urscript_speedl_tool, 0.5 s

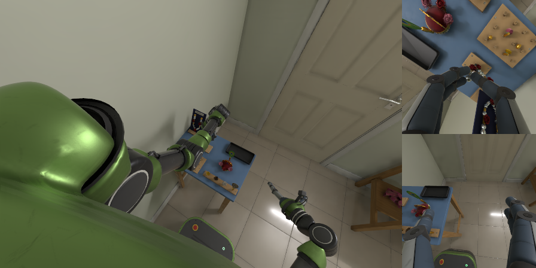R 392 749 191, 31 64 70, 91 0 -41, 126, tips 0 -75 146, 12 74 147, -12 74 147. L 52 867 556, 6 99 -9, -100 7 1, 4, tips 0 12 146, 12 -6 146, -12 -11 147. Base. Head 32 56. Camera 1024, 0 83 56, 100 0 0

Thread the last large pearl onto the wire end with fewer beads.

speedl(in_tool([0.000, 0.000, 0.000, 0.00, 0.00, 0.00]), a=5) # right
rq_move(0) # right
set_thumb([0.000, 0.000, 0.000]) # right
set_index([0.000, 0.000, 0.000]) # right
set_middle([0.000, 0.000, 0.000]) # right
speedl(in_tool([-0.001, -0.001, 0.012, 0.00, 0.00, 0.00]), a=5) # left
rq_move(255) # left
set_thumb([0.000, 0.000, 0.000]) # left
set_index([0.000, 0.000, 0.000]) # left
set_middle([0.000, 0.000, 0.000]) # left
set_base([0.000, 0.000, 0.000])
set_head([0.00, 0.00])
